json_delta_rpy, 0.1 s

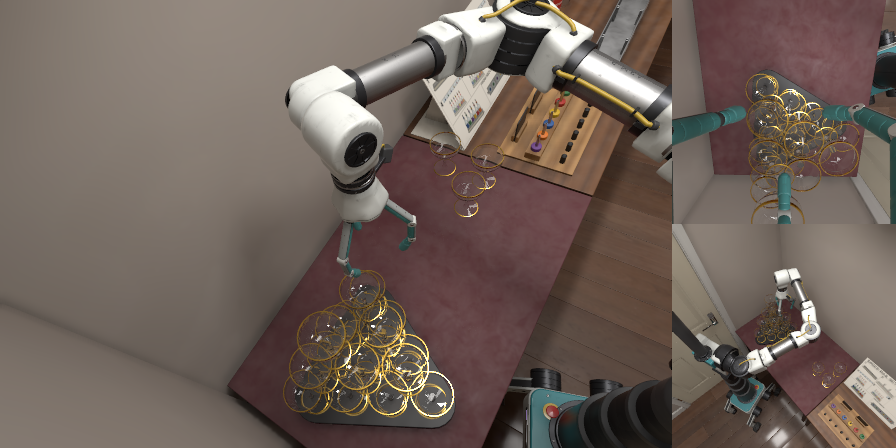R 541 -137 411, 1 1 -100, -65 76 0, 94, tips 0 -53 199, 46 27 200, -46 27 200. Base. Camera 388 194 1069, 29 -47 -83, -95 -23 -20

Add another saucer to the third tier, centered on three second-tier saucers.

{"arm": {"position": {"x": -8.4, "y": -18.0, "z": -12.4}}}
